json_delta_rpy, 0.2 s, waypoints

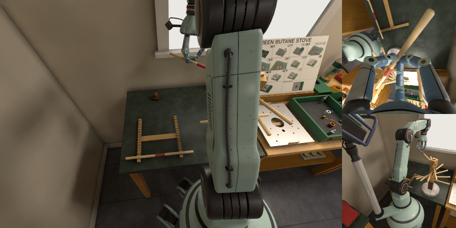R 300 -331 355, -15 24 -96, -1 -97 -24, 5, tips 0 -15 145, 5 6 142, -6 7 143. Base. Head -52 51. Camera 22 150 682, 39 -49 -78, -79 -62 0

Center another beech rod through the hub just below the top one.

{"arm": {"position": {"x": -10.2, "y": -1.6, "z": 0.0}, "rotation": {"roll": -0.1, "pitch": -0.1, "yaw": 0.0}, "grip": 0.00, "thumb": {"thumb_x": 0.0, "thumb_y": 15.8, "thumb_z": -8.7}, "index": {"index_x": -11.5, "index_y": -10.3, "index_z": -8.9}, "middle": {"middle_x": 11.3, "middle_y": -10.2, "middle_z": -9.1}}}
